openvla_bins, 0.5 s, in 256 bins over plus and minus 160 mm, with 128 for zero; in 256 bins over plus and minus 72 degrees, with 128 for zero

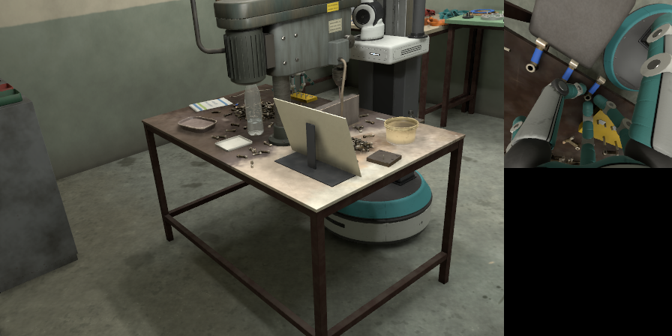R 237 -418 2521, 9 90 43, 27 39 -88, 20, tips 0 -18 146, 112 -36 130, 10 15 146, -11 14 146, -112 -36 129. Base. Camera 728, -9 -90 -42

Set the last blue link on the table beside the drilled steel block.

88 121 109 127 121 125 34 128 129 128 128 128 128 128 128 128 128 128 128 128 128 128 128 128 128
